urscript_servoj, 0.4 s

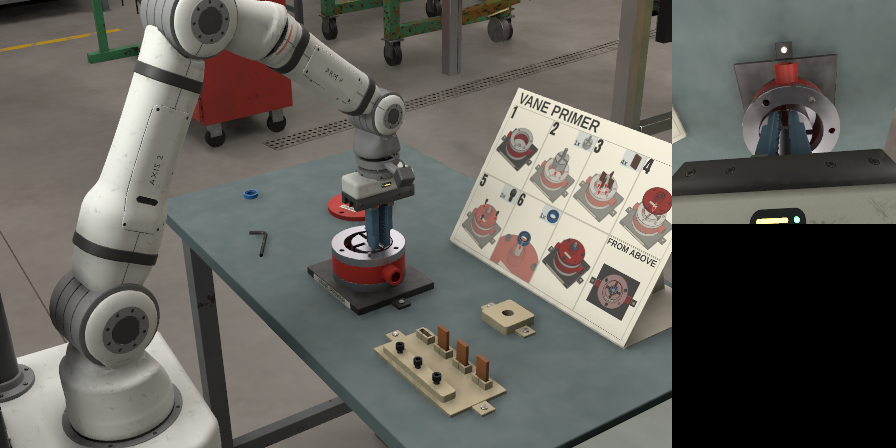R joints -12 21 109 0 51 99, 536 100 939, -1 -1 -100, -100 -5 1, 11. Torso joints 439. Camera -119 -1048 1632, 40 80 -45, 88 -47 -4
servoj([-0.2094, 0.3680, 1.8944, -0.0043, 0.8878, 1.7357])
rq_move(230)
set_torso([0.439])

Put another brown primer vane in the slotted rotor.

servoj([-0.2054, 0.3612, 1.8955, -0.0043, 0.8929, 1.7318])
rq_move(209)
